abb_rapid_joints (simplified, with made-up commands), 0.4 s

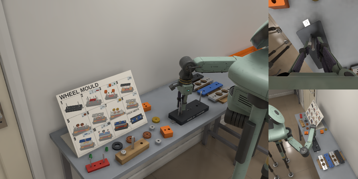R joints 71 100 -78 132 -75 92 -6, 571 -19 83, 1 0 -100, 93 -36 0, 20. Torso joints 618. Base. Camera -231 863 865, 71 -50 -50, -57 -82 0
MoveAbsJ [70.9,99.6,-77.8,132.2,-75.0,92.2,-6.2], v10, fine, tool0;
g_MoveTo 20.2;
Set_torso [618.3];
Set_base [0.0,0.0,0.0];

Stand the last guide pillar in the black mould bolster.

MoveAbsJ [70.9,100.0,-76.9,131.9,-74.1,92.6,-6.3], v10, fine, tool0;
